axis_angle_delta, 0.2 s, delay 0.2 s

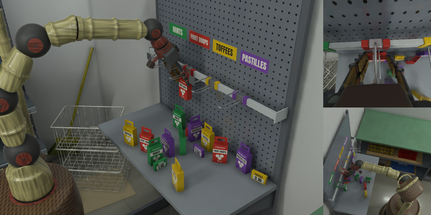R 630 321 293, 41 29 -87, 58 -81 0, 57. Base. Camera 604 -994 924, -4 86 -51, 100 3 -4

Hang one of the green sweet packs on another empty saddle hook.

position: 0.0 0.0 0.0; gripper: 6.9
base: 0.0 0.0 0.0
